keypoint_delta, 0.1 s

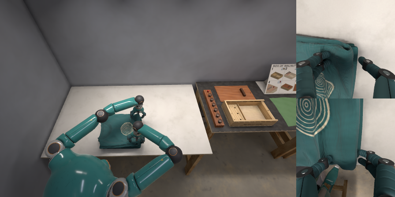R -100 1113 516, -12 99 2, 99 12 1, 63, tips 0 -41 145, 12 39 146, -12 39 146. L -97 1115 742, -11 99 0, 99 11 1, 67, tips 0 40 145, 12 -44 145, -12 -43 146. Base. Camera 1201, 0 76 65, 100 1 0

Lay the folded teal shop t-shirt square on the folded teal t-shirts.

R501499500508502500499499500t500502500i500499500m500500500 L502500501497498499509502499t500499500i500506502m500504501 B500500500
